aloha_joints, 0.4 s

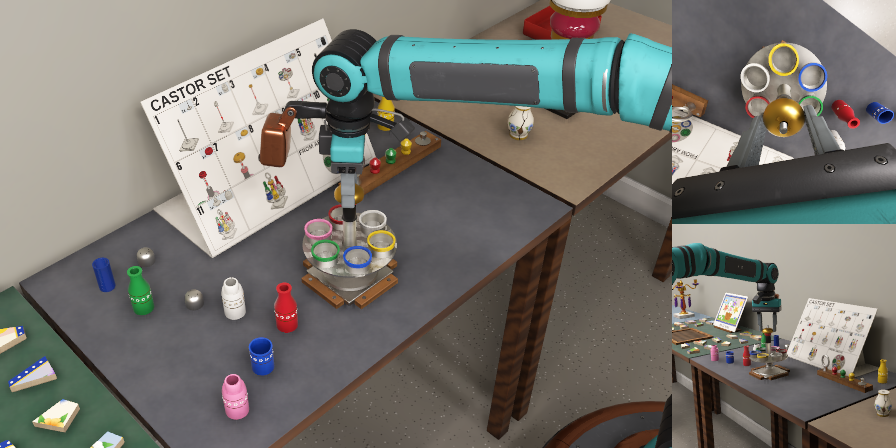R joints -38 3 98 0 78 -22, 552 387 193, 0 0 -100, -87 50 0, 47. Camera -358 830 1009, 68 -31 -66, -43 -90 -2
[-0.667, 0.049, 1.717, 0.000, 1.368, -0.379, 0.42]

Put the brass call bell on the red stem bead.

[-0.667, 0.050, 1.716, 0.000, 1.370, -0.378, 0.56]
